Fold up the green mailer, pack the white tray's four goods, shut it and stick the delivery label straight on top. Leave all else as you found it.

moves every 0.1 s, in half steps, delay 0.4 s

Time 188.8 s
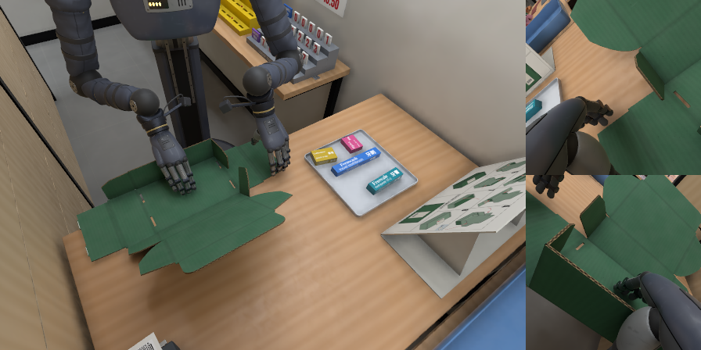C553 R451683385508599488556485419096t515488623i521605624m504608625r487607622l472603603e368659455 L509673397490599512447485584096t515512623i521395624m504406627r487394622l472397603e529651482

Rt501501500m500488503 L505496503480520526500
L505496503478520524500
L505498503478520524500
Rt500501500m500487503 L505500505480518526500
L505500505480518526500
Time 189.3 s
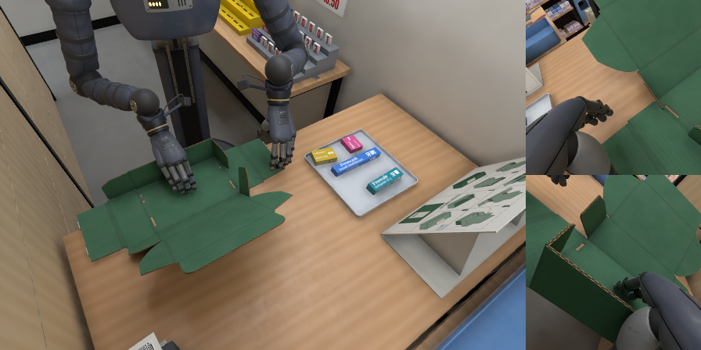C553 R451683386508599488556485419096t515489623i521605624m504608625r487607622l472603603e368659455 L510667398470595498466491593096t515512623i521395624m504394626r487394622l472397603e534649494

Rt500501501 L505502505480520526500
Rt500501501 L505502505480520526500
Rm500486504 L505502507480520526500
Rt500502500 L505504507480520526500
Rt500501500 L505506507480520526500e485508509
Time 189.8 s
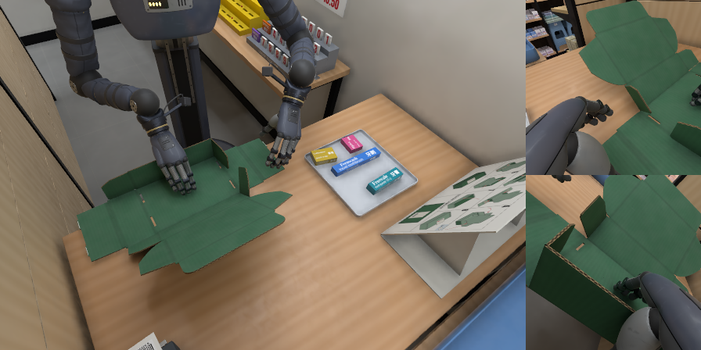C553 R451683385508599488556485419096t516490623i521605624m504608625r487607622l472603603e368659454 L510666400449585489483503598096t515512623i521395624m504394626r487394622l472397603e537645505

Rm500486503 L504504509480518524500
Rt499499499 L504502513476508514500
Rm500486503 L503504520473494507500
L507504529472484501500
L511504539471480495500
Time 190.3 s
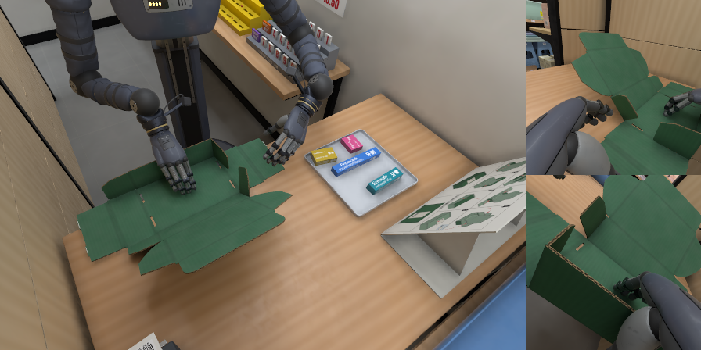C553 R451683385508599487556485419096t516491624i521605624m504607625r487607622l472603603e368658455 L511666402428568485499520598096t515512623i521395624m504394626r487394622l472397603e538643511

L514506546472478493500
Rt501502501 L514508544475480494500
Rm500485503 L509506527483488497500
Rt501502500m500485502
hold
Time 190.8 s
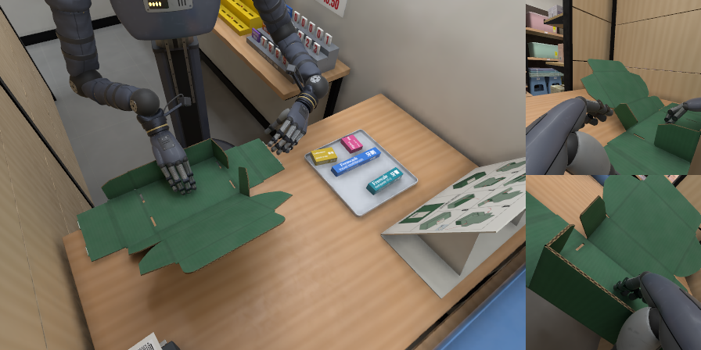C553 R451683385508599488556485419096t515490623i521605624m504607625r487607622l472603603e368658455 L513666410430559461489546588096t515512623i521394624m504394626r487394622l472397603e524647522

hold
hold
Rm500485503
Rt500500501 L500500498
L498500498
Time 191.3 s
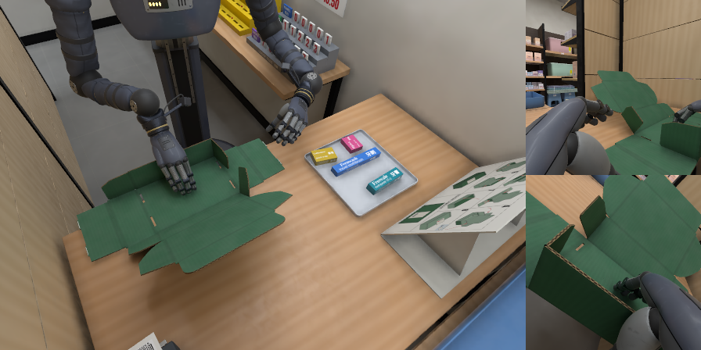C553 R451683385508599488556485419096t516493623i521605624m504607625r487607622l472603603e368658454 L515667415434556450483555582096t515512623i521394624m504394626r487394622l472397603e511648529

L500500498
Rt500501500
Rt500500499
Rm500484503
hold
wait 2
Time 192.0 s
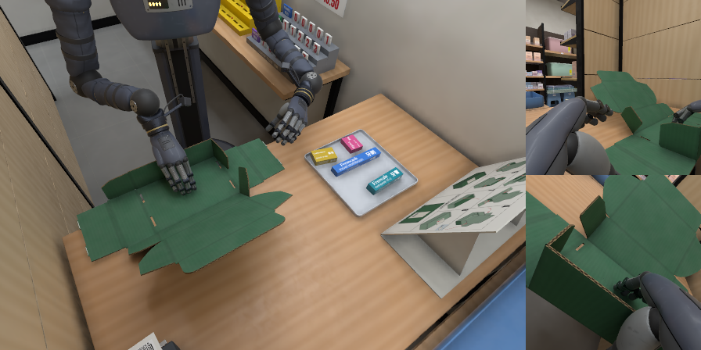C553 R451683385508599488556485419096t516493624i521605624m504607625r487607622l472603603e368659454 L515666415434556450484554582096t515512623i521394624m504394626r487394622l472397603e512648529

hold
hold
hold
hold
hold
Rm501483504
hold
hold
hold
hold
hold
Rm500483502
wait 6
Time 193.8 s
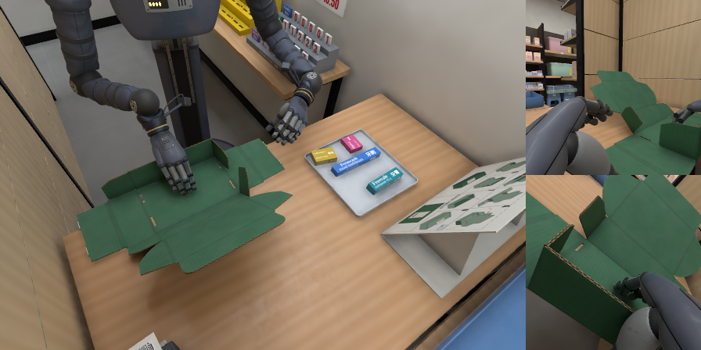C553 R451683385508599488556485419096t516492623i521605624m504607625r487607622l472603603e368659454 L515666415434556450484554582096t515512623i521394624m504394626r487394622l472397603e512648529

Rm500484502
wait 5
Rm500484503
hold
hold
Rm500483503
hold
hold
hold
hold
Rt499500500
hold
hold
hold
L507514503496484499500
Rt501500500m500483504 L512530510494472499500
L505548507496480499500
L495558497e480508491
L487558486e502506489
Rm500482503 L478552480e500508486
Rm500483502 L465532472e502506489
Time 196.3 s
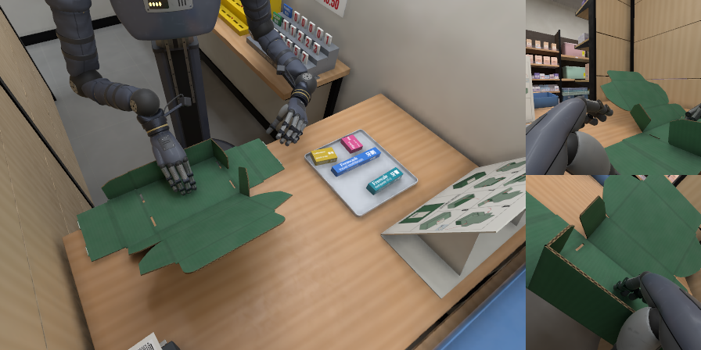C553 R451683385508599488556485419096t516492623i521605624m504607626r487607622l472603603e368659454 L516672417442555440474557578096t515512623i521394624m504394626r487394622l472397603e501649531

L456512469502500502500e507504495
L473482476503502508500e510500498
L497458482502504514500e520496498
L511448480505506517500e542494497
L515450471510506521500
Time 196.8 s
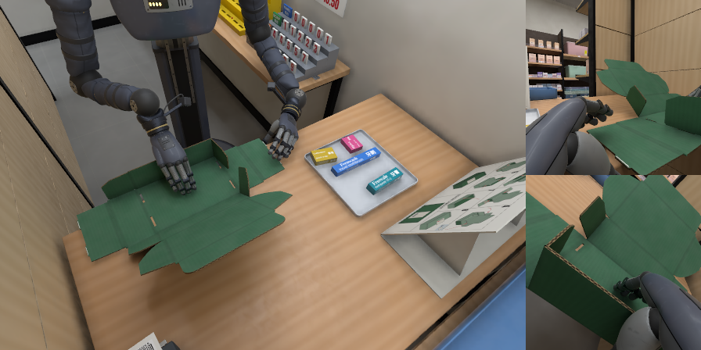C553 R451683385508599487556485419096t516492623i521605624m504606626r487607622l472603603e368659455 L510683412442555440473557577096t515512623i521394624m504394626r487394622l472397603e501651528

R494530503515500505500 L519462456516508524500
R492530503517500503500 L522476443521510525500
R492530503516500501500m501483502 L522488443525506524500t501499500
R492530503516500501500 L521494447529500523500
R492530503518500501500 L518498450530498523500
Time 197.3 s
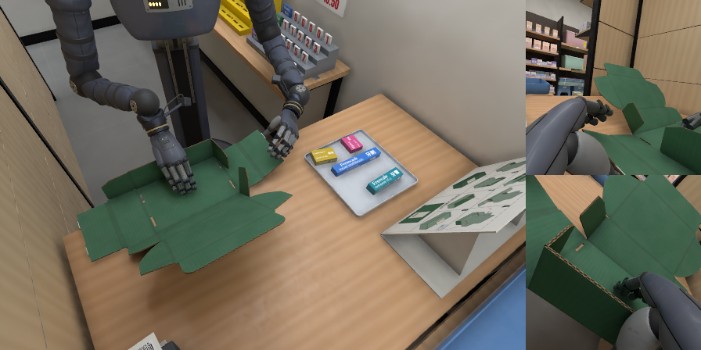C553 R451683385509599488556485419096t516492623i521605624m504606625r487607622l472603603e368659454 L509671406432549446469548582096t515513623i521394624m504394626r487394622l472397603e510650526

R492528503518500501500 L516498452530498523500
R494528503518500501500t499500500 L512498455530498521500
R495530505518500501500 L510498456530498521500t502498501
R495530505518500501500m500484503 L508500456530498521500
R493530505518500501500 L503500459532498521500
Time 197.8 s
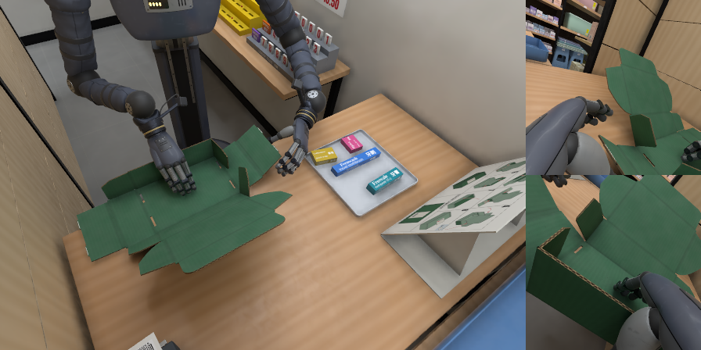C553 R451683385514599491556485419096t516492623i521605624m504606625r487607622l472603603e367658454 L514668393419543460464518592096t514513622i521394624m504394626r487394622l472397603e532647513

R493530505518500501500 L495500462532496521500
R495530505518498501500 L489502463532496521500t502498500
Rt500501500m499484503 L481506463532496519500
L475508462532496519500t502498500
R497530507513500506500t501500500 L469506463530496521500t502498501
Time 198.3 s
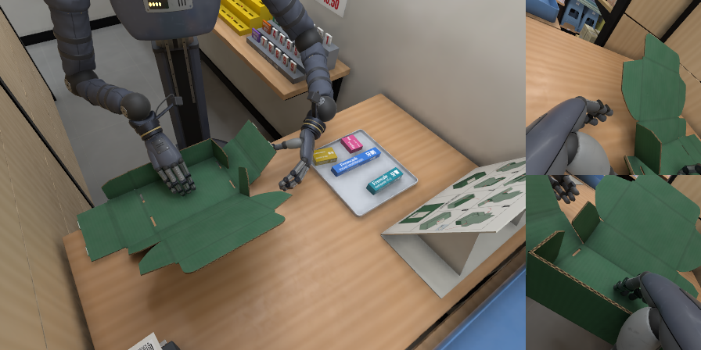C553 R450683385520598495555485418096t515492623i521605624m505606625r487607622l472603603e365658454 L515667381411535471463481591096t514513623i521394624m504394626r487394622l472397603e545641497

L463502464528496521500t503494502i500502502m500502500r500502500l500501500
Rm498484503 L456498467524498522500t503493502
L450494470518502523500t502495501
L446490479504506524500
L445484485492508522500t500493502i500506501m500503500r500503500l499503502
